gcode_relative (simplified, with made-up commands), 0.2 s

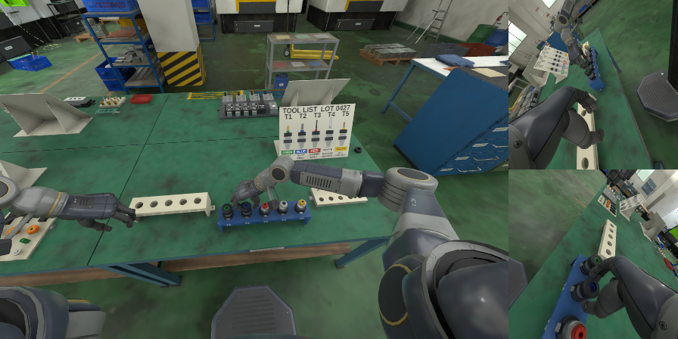R 427 -5 145, 0 -1 -100, 11 99 -1, 46, tips 15 17 124, 24 77 126, 7 77 125, -10 39 65, -22 39 58. L 341 374 253, 0 0 -100, -25 97 0, 40, tips 15 -19 124, 24 -74 125, 7 -74 125, -10 -40 66, -21 -39 60. Base. Camera 110 -6 740, 64 -6 -77, -9 -100 0

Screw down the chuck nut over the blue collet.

T1 G91 G1 X0.9 Y-0.1 Z0.5 A-0.2 B0.4 C18.3 S45.4
T1 M100 (ring) 0.0 1.0 -0.1
T2 G91 G1 X0.0 Y0.0 Z0.0 A0.0 B0.0 C0.0 S40.2
